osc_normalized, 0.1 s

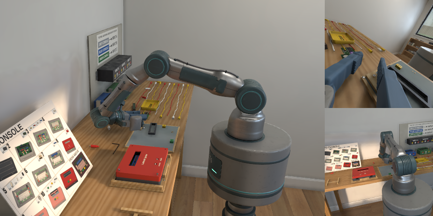R 424 -332 39, -90 -40 -19, -41 91 2, 42. Base. Camera 680 1176 660, -21 -91 -35, -98 21 4

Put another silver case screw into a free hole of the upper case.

[-0.003, 0.011, -0.002, 0.000, 0.000, 0.000, 0.08, 0.000, 0.000, 0.000]
